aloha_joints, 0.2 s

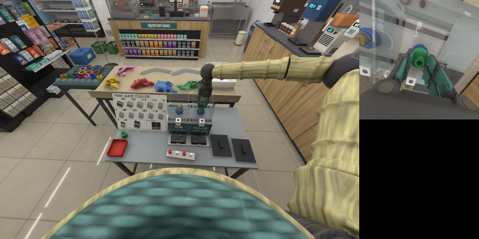R joints 106 38 64 103 -81 -72 62, 744 -140 275, 0 0 -100, -3 -100 0, 34. Torso joints 719. Base. Head 1 50. Camera 127 1 844, 64 2 -77, 3 -100 0
[1.853, 0.669, 1.111, 1.798, -1.410, -1.253, 1.078, 0.31, 0.719, 0.000, 0.000, 0.000, 0.025, 0.880]

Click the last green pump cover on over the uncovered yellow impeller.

[1.872, 0.673, 1.142, 1.802, -1.388, -1.293, 1.079, 0.31, 0.720, 0.000, 0.000, 0.000, 0.025, 0.880]
